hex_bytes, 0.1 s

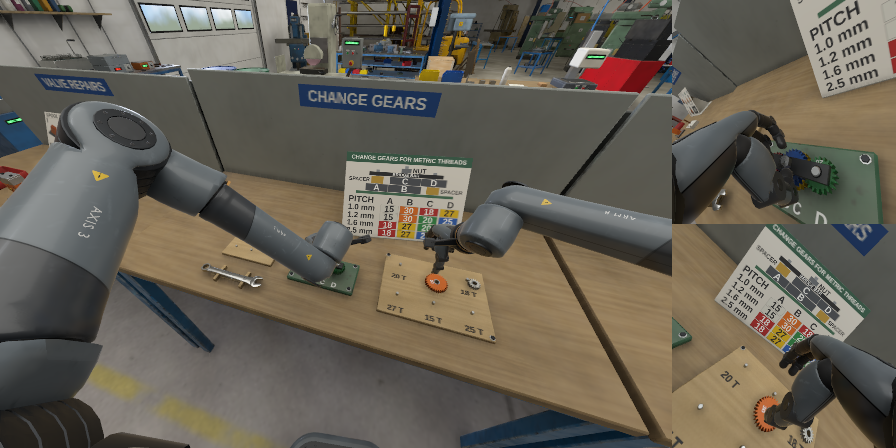R 259 463 384, 0 100 1, 12 -1 99, 60, tips 17 8 124, 27 85 124, 6 84 125, -13 40 66. L -37 537 435, 0 100 2, 45 2 -89, 16, tips 17 -23 108, 26 -69 109, 6 -44 74, -13 -40 66. Base. Head 7 42. Camera 601, 0 67 74, 100 0 0

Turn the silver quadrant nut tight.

800800800800800800609800800800800800800800800800800800800800800800800800800D48800800800800800800800800800800800800800800800800800
